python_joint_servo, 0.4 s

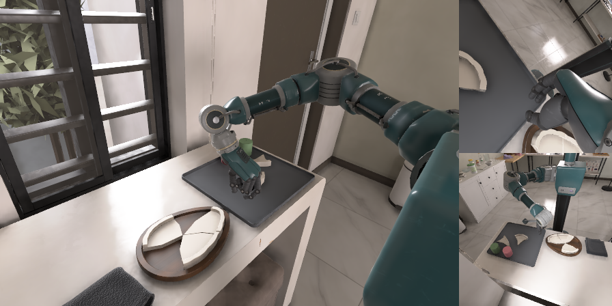R joints 100 29 -112 91 -63 98 35, 466 -105 67, 9 4 -100, -92 -39 -10, 21, tips 15 29 125, 24 64 126, 7 64 125, -10 40 64, -21 39 59. Torso joints 618. Base. Camera 109 356 514, 58 -65 -49, -72 -69 6
arm.servo_j([1.744, 0.502, -1.952, 1.596, -1.097, 1.716, 0.617])
arm.gripper.move(0.021)
arm.move_thumb(0.015, 0.029, 0.125)
arm.move_index(0.024, 0.064, 0.126)
arm.move_middle(0.007, 0.064, 0.125)
arm.move_ring(-0.010, 0.040, 0.064)
arm.move_little(-0.021, 0.039, 0.059)
torso.move(0.618)
base.move(0.000, 0.000, 0.000)

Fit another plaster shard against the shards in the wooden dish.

arm.servo_j([1.759, 0.706, -2.016, 1.470, -1.082, 1.748, 0.565])
arm.move_middle(0.006, 0.065, 0.125)
arm.move_ring(-0.010, 0.040, 0.066)
